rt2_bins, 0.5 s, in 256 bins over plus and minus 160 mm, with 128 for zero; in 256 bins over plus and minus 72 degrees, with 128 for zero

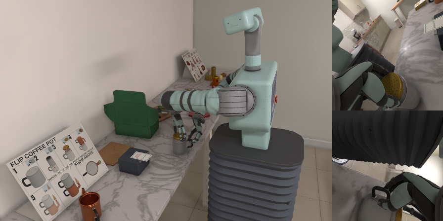R 321 -89 60, 47 50 -72, -72 69 1, 20, tips 13 22 104, 18 54 105, 3 56 105. L 375 -44 104, 0 0 -100, 78 -63 0, 60, tips 9 -4 104, 18 -76 108, 4 -77 106. Base. Camera -120 1182 832, 38 -83 -40, -91 -40 -3

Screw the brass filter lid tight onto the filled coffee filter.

0 127 128 129 128 128 128 182 128 128 128 128 133 129 128 129 128 127 128 129 128 128 137 39 129 152 130 129 114 126 127 116 129 128 128 128
